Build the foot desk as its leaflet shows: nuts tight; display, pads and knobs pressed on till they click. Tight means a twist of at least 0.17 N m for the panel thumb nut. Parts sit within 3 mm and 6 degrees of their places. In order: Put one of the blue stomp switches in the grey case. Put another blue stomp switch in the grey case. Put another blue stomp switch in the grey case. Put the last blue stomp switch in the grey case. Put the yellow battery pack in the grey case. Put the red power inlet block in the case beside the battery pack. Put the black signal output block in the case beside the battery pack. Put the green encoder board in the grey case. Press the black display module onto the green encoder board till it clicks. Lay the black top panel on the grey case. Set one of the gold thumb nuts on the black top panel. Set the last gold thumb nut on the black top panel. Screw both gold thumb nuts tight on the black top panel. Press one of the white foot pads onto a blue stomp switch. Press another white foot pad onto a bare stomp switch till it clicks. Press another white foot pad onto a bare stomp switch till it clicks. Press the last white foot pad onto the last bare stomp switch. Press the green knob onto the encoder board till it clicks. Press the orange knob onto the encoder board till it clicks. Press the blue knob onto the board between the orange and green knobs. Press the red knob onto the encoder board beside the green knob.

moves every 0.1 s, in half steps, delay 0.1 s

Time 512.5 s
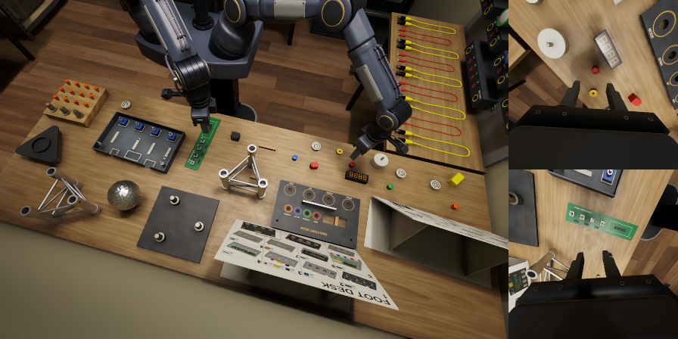C566 R464673366500600500494500600035e430573423 L601695352500600500418500443050e557596404

hold
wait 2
B500504500
B499513500
B498523500
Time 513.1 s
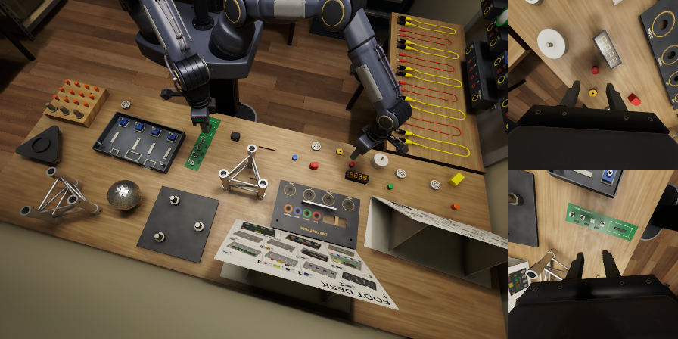C566 R464673365500600500494500600035e431573422 L601694351500600500418500443050e559596403

B497532500
B497540500
B497548500
B496553500
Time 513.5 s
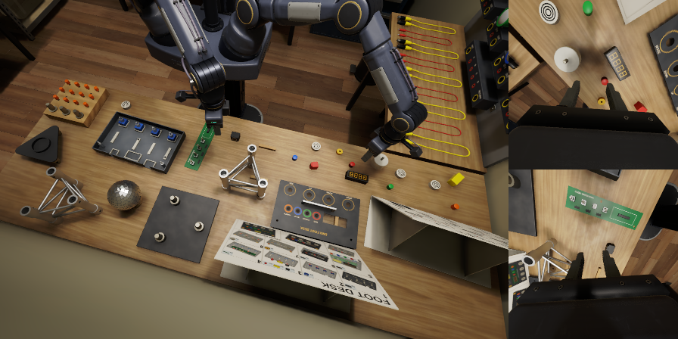C566 R479673363500600500494500600035e447573419 L616695349500600500418500443050e574596400

L496496503 B495561500
B495565499
B495567499
B495570500
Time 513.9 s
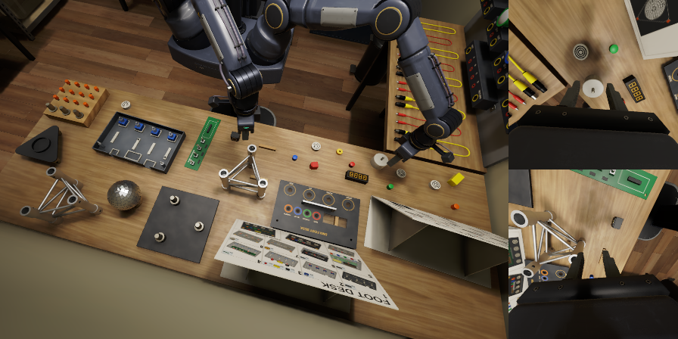C566 R504673358500600500494500600035e473573415 L640695344500600500418500443050e600596395

B495570500
B495568500
B495567500
B495561500
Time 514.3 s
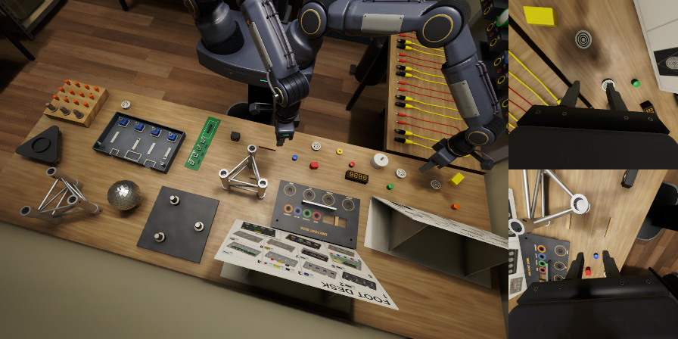C566 R528673353500600500494500600035e494573410 L665695339500600500418500443050e621596391

B496557500
B496550500
B497545500
B497536500
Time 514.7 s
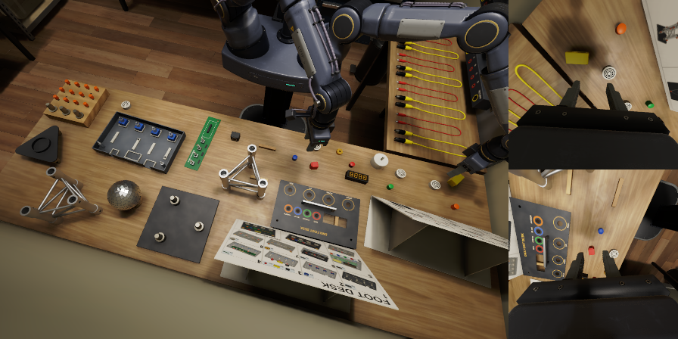C566 R554673348500600500494500600035e521572405 L691695334500600500418500443050e649596386

B498527500
B498516500
B499507500
hold
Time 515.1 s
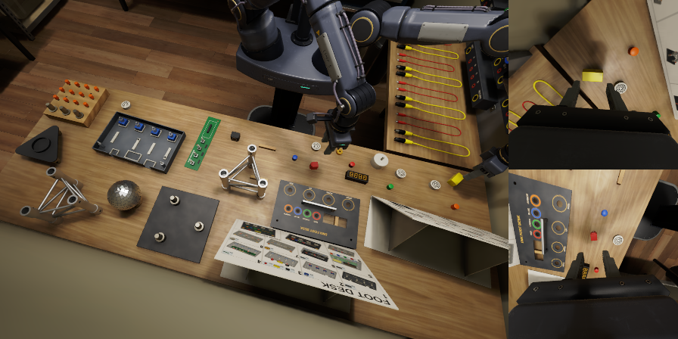C566 R564673346500600500494500600035e529572404 L700695332500600500418500443050e657595385

hold
hold
R501500503
hold
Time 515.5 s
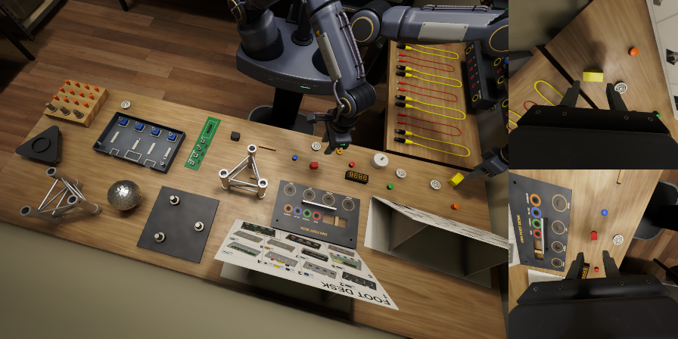C566 R564673346500600500494500600035e529573404 L700695332500600500418500443050e657596385

hold
hold
R498520503500500500508 L498516503500498500523
R500542504 L498534503
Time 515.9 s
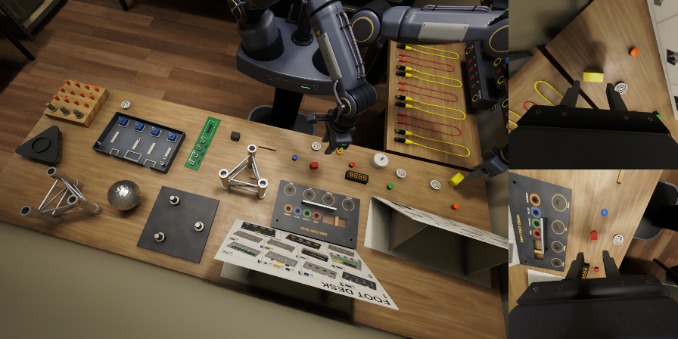C566 R564674346500600500494500600035e530573403 L700696332500600500418500443050e657596384

R500566504 L497556505500496500500
R501578503 L495562504
R500586504 L495554504
R500586504 L498538503498498499500
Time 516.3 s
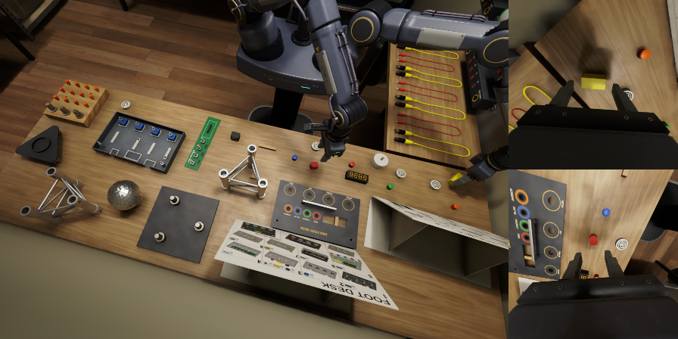C566 R564690347500600500494500600043e533581399 L700708333500600500419500441073e658604382

R500586504 L499526502
R499580502 L499514502500498500500
R499568502
R499548502
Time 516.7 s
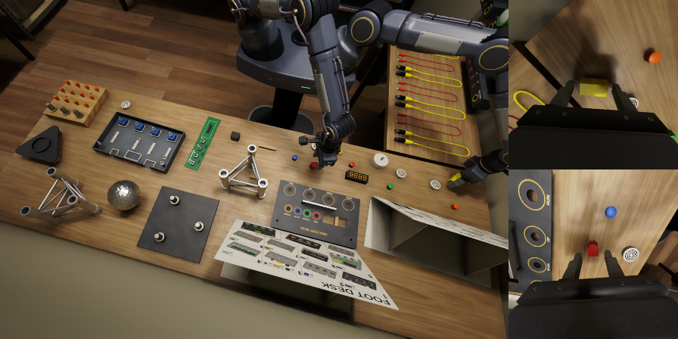C566 R564707347500600500494500600043e537592394 L700712333500600500420500440073e659607382

R499530502 L496498503
R498516503
R498508503
hold
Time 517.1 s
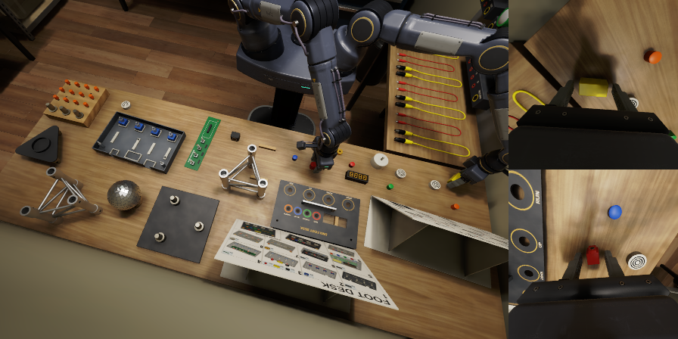C566 R564712347500600500494500600043e537595393 L700712333500600500420500440073e659607381

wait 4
R499498502500500500460 L499496502500500500460
R499498502500500500460 L499496502500500500460
R499498502500500500460 L499498502500500500460
hold
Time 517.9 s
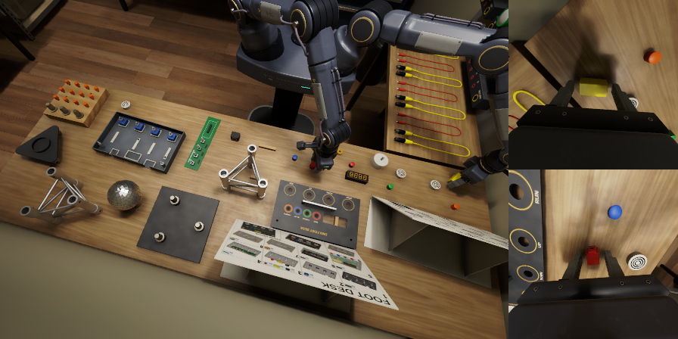C566 R564712347500600500494500600040e537595393 L700712333500600500420500440064e659607381

R499498502500500500467 L498498503498500499460
L498496503498500499490
R498494503 L498494503500500500490
R494474506498498499500 L496474503500500500490
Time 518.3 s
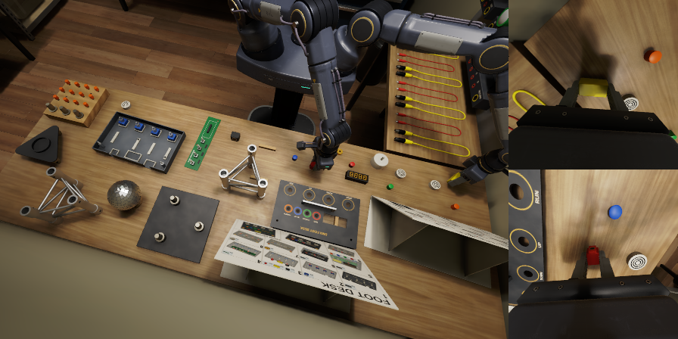C566 R564712347500600500494500600021e537595393 L700712333500600500420500440051e659606382

R485450510498496499500 L487450502500502500500
R459438523500488500500 L456438505500506500500
R429440540500478500500 L424442508500510500500
R404452552500470500500 L399450508500512500500
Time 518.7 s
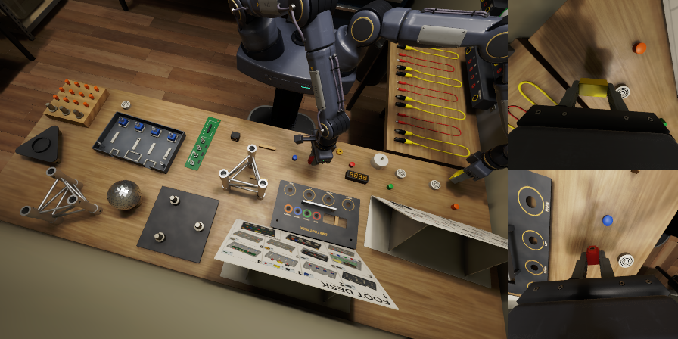C566 R557701351500600499486501599021e531582396 L692702333500600500418500443051e655594383

R393468559502466501500 L389458509500514500500
R390486562502466501500e419452510 L385464509500514500500
R389496564502464501500e416462506 L382464510500514500500
R389502564500464500500 L384462511502514501500
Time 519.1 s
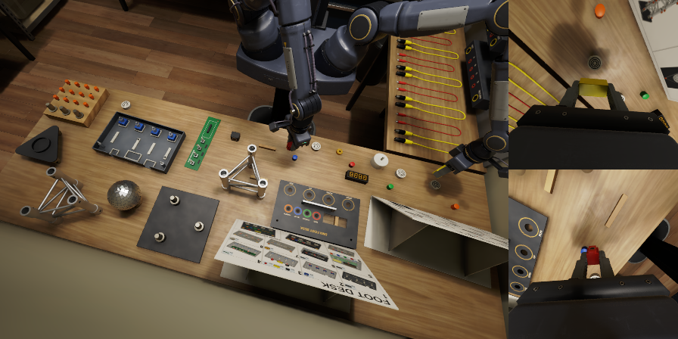C566 R535697364500600500462500592021e514571399 L669694335501600500413500451051e645579385

R388502565500464500500 L382462510502516501500
R386502564500464500500 L382464510500516500500
R386502564502464501500 L383464508500514500500
R386502564502466501500 L385464509499514502500e463464513
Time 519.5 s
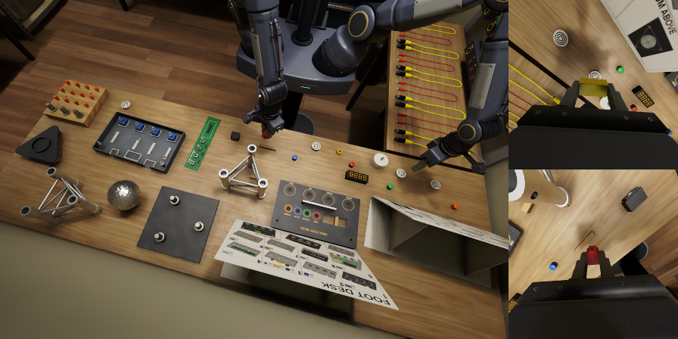C566 R511698377500600500439501579021e498566402 L644687337501600500408501461051e635568387

R390500562500466500500 L387464510501514503500e465470513
R389500564499466502500 L384464511500514500500e464472512
R387502563499464502500 L382464510500514500500e461474508
R390504562500464500500 L385464509500516500500
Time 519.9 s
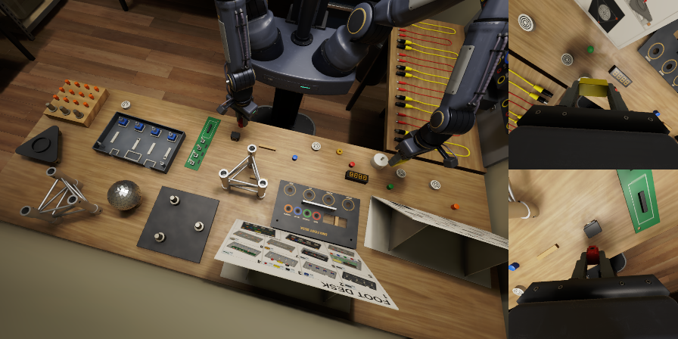C566 R488698390500600499421501561021e480564408 L621680339501600500404500471051e627562390

R390504562500466500500 L388464508502516501500
R396506559502468501500 L392466508502514501500
R408508554502470501500 L404470508499512502500
R428510542499476502500 L424476508500510500500
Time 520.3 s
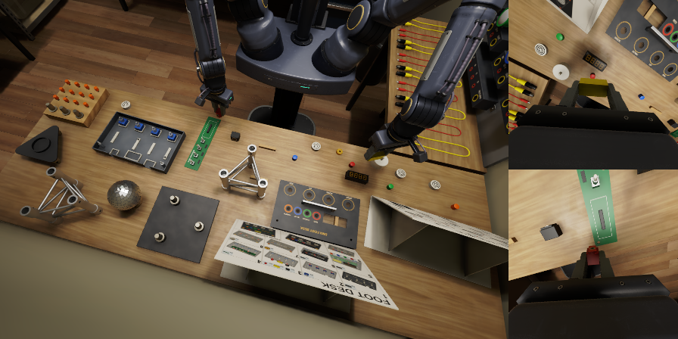C566 R469699400501600500410501544021e466564415 L601674340501600500402501480051e621559391

R443508532499482502500 L442482506500508500500
R465504522500490500500 L464488503
R480500512500494500500 L480492503
R493500505 L492496502
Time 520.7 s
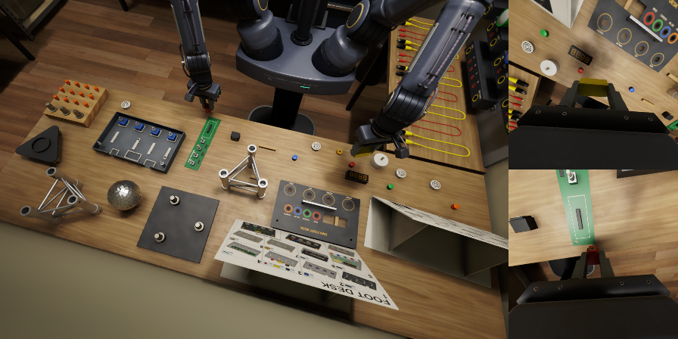C566 R459701406501600500405501533021e455566422 L590670341501600500401501484051e617557391

hold
hold
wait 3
R502498501 L502498501
R503498502 L503500502
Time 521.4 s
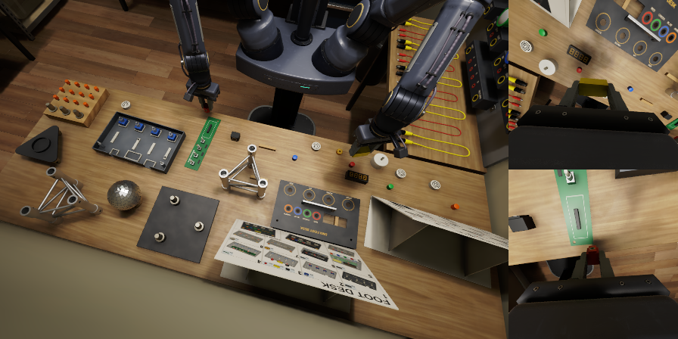C566 R458701406500600500405500532021e455566422 L590670341500600500401500484051e617557391

hold
R502500501
hold
hold
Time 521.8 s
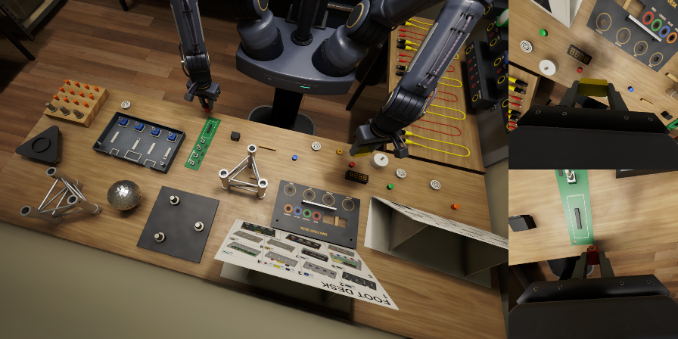C566 R459701406500600500405500532021e455566421 L590671341500600500401500484051e617557391

B500498500
B502491500
B504480500
B506468500
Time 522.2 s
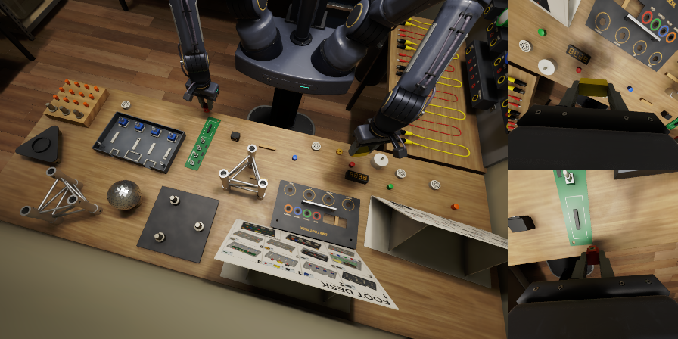C566 R456701406500600500405500532021e452566422 L587671341500600500401500484051e613557391

B507458500
L496496503 B509450500
B510442500
B512436500
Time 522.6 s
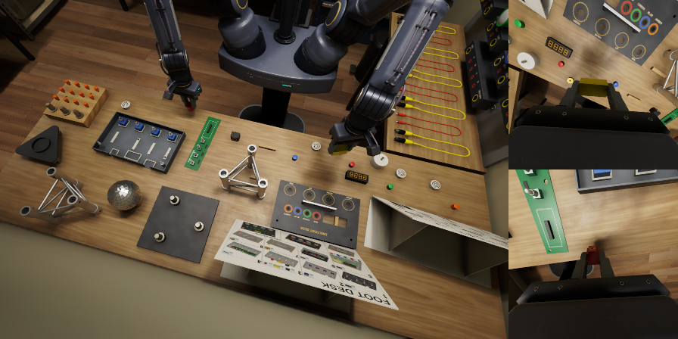C566 R435701408500600500405500532021e432566424 L567671343500600500401500484051e593557393

B512433500
B513431499
B512430499
L501498503 B512432500
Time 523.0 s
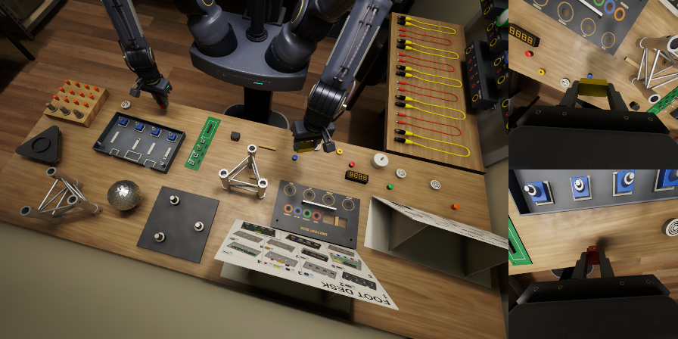C566 R406701411500600500405501533021e403566426 L537671345500600500401500484051e564557395

B511435500
B511440500
B510447500
B508456500
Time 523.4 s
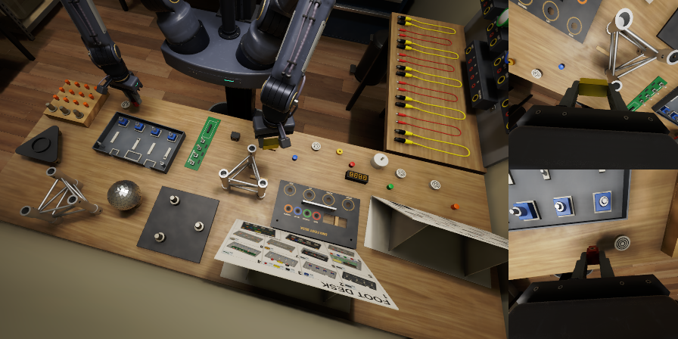C566 R381701413501600500405501533021e378566429 L512670348501600500401501484051e539557397

B506464500
B504476500
B503486500
hold
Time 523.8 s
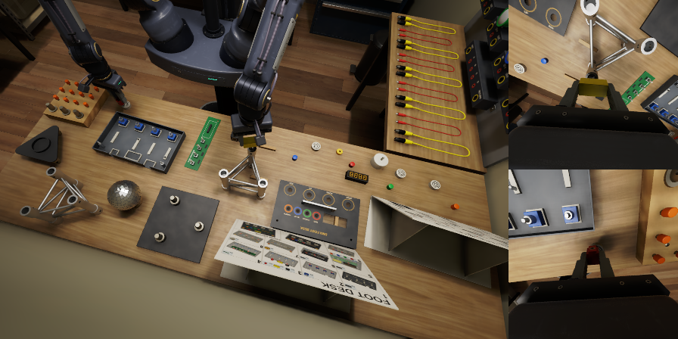C566 R370701414501600500405501533021e367566430 L501670349501600500401501484051e528557399

hold
hold
hold
hold
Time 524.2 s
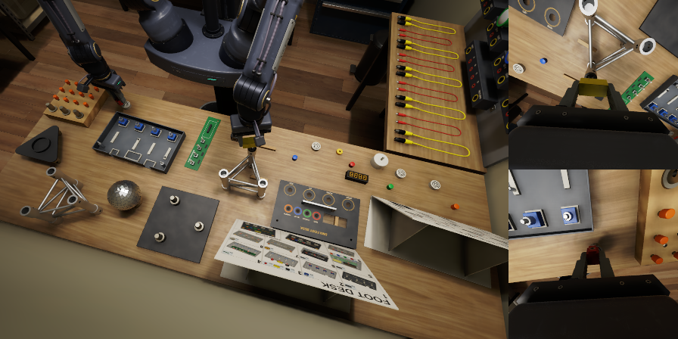C566 R370701414500600500405500533021e367566429 L501671349500600500401500484051e528557398

L475504504500504500500
L447512505500506500500
L414518507500510500500
L395522508500512500500
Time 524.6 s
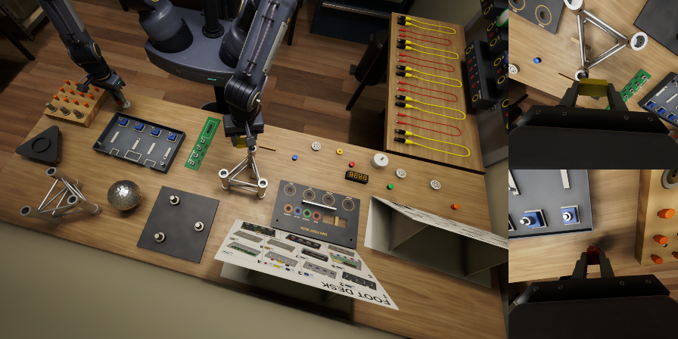C566 R370701414500600500405500533021e367566429 L491673349501600500401501488051e523559394

L382524510500516500500
L375528510499516502500
L373528509499516502500
L372528511499516502500
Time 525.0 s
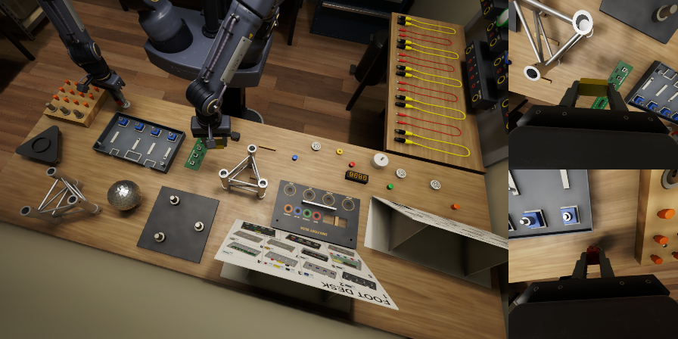C566 R370701414500600500405500533021e367566429 L466679351501600500400501499051e508564386

L373526509500516500500
L375526510500516500500e415542471
L375528510499514502500e416548474
L373528509499516502500
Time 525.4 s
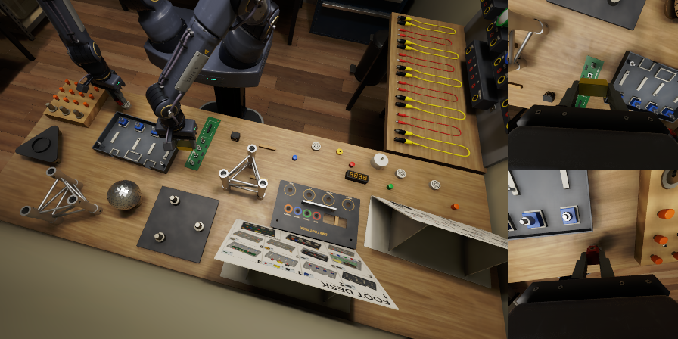C566 R370701414500600500405500533021e367566429 L440685353501600500401501510051e490572380

L373528509499516502500
L373528509499516502500
L375528510499516502500
L377526511499516502500
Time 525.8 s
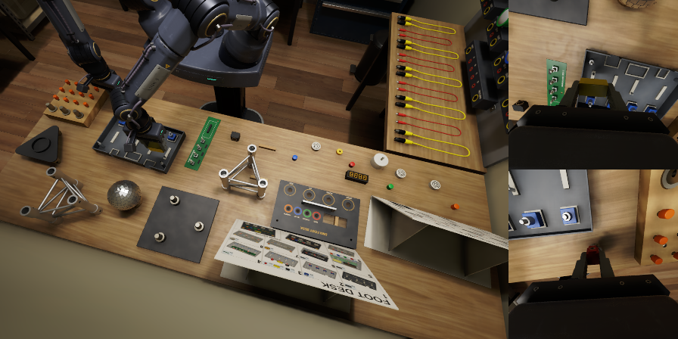C566 R370701414500600500405501533021e367566429 L416690354501600500402501520051e475581378

L385526509499514502500
L400526506499512502500
L425532506499508502500
L454536504499506502500
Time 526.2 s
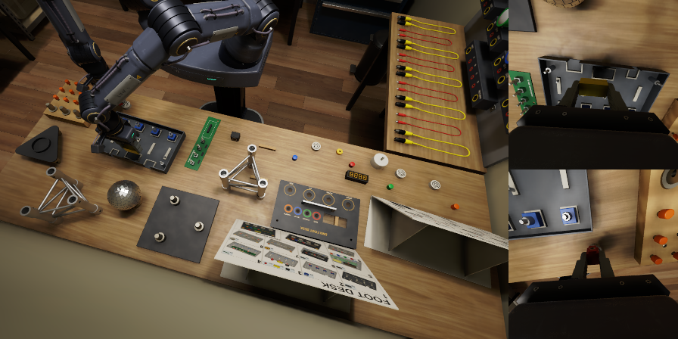C566 R369701414500600500405501533021e367566429 L392697356501600500405501530051e455599381

L478530502
L493518501
L500506500
hold
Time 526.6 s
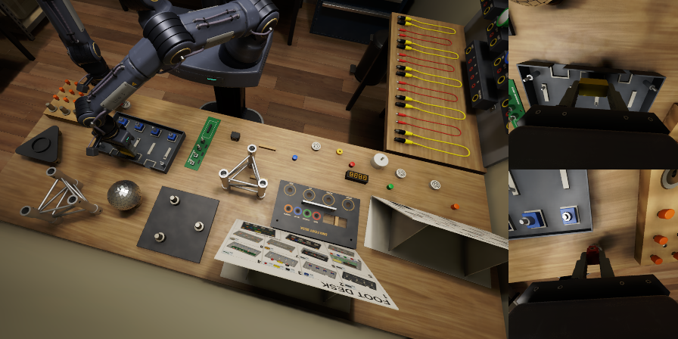C566 R370701414500600500405501533021e367565429 L389702357500600500405500531051e452604382

hold
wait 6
L503510502501500498500
L504524500503500499500
L504528500
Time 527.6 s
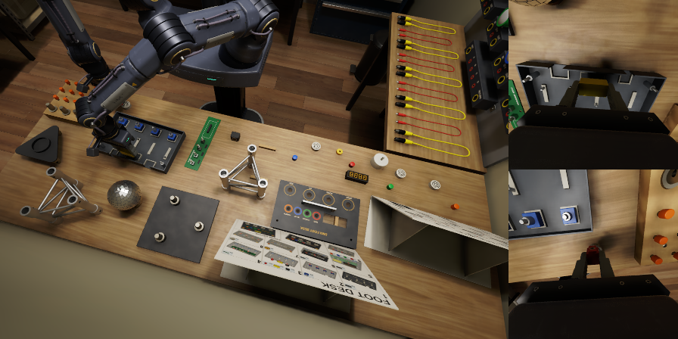C566 R370701414500600500405501533021e367566429 L389704357501600501405501531051e451606382

L503524499
L502516501
L502512501
L503510502
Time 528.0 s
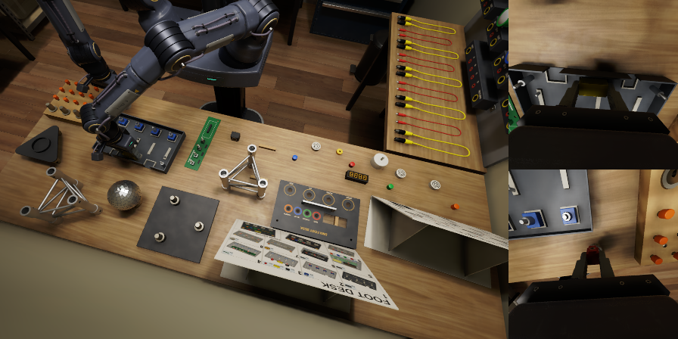C566 R370701414500600500405501533021e367566429 L389709356501600501405500531051e451609381

L503512502
hold
hold
hold
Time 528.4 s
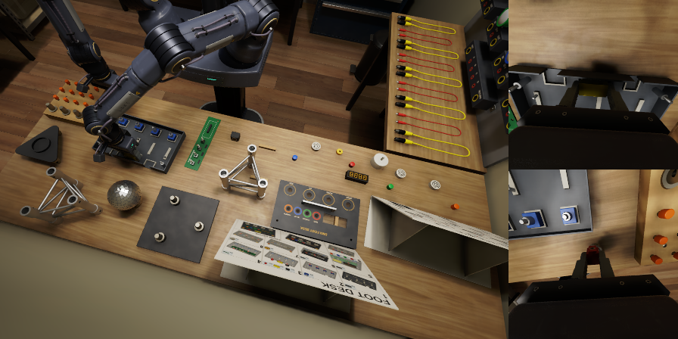C566 R370701414500600500405501533021e367566429 L389710356501600501405500531051e450610381

L502500501500500500510
hold
hold
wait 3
L501484503
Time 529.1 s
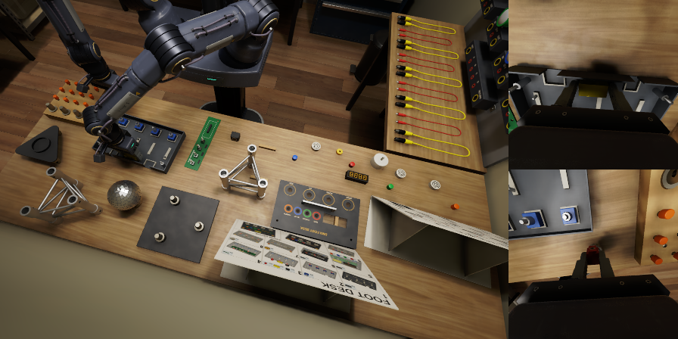C566 R370701414500600500405501533021e367566429 L389711356501600501405500531061e450610381

L502460501
L511434504e522456494
L529420509
R503494490 L560434515
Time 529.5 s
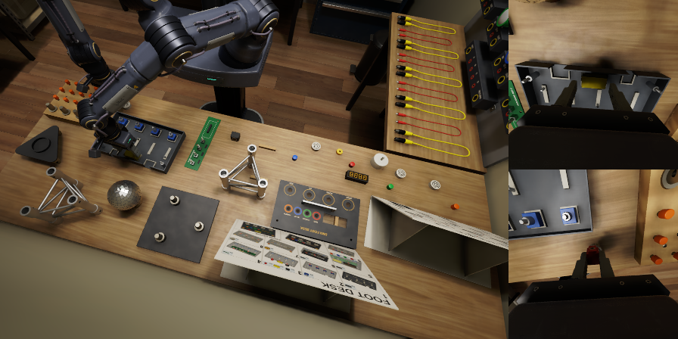C566 R370701414501600500405501533021e367566429 L391699357500600501405500531061e455601381

R503486470 L595464523
R503476442 L620494528500498500500
R505470418 L625502531
R506474400 L627504532
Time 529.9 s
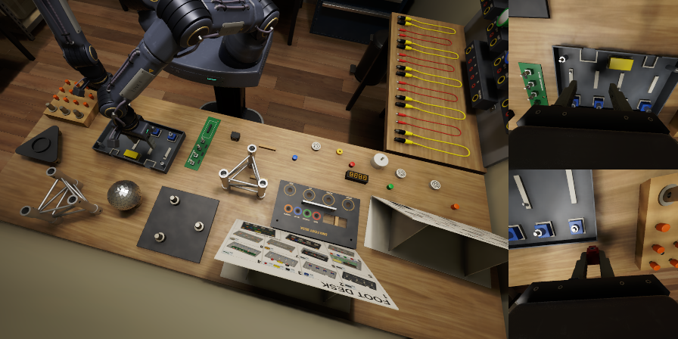C566 R370697403500600500405500533021e366565431 L413695362500600500405500531061e469585379

R506484391500498500500 L625504531501498498500
R505492386 L625504531
R505494386 L622504532
R504496387 L626504534e565464507
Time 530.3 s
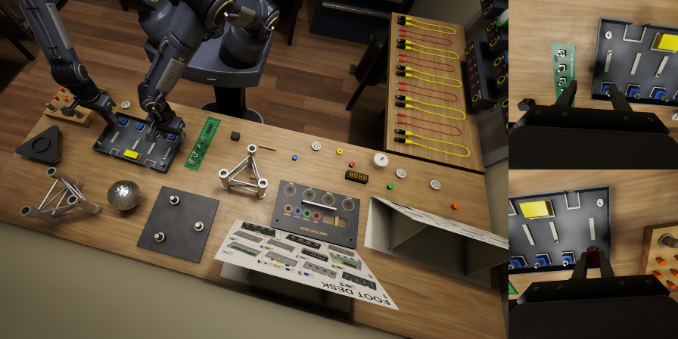C566 R370695380501600500405500532021e366571423 L438696368500600501405500530061e482574381

R505498397 L624504533500500500500e564468508
R505506418 L625504531500498500500e560470511
R504520445 L622504532e557472513
R500526468 L619504530e552476513
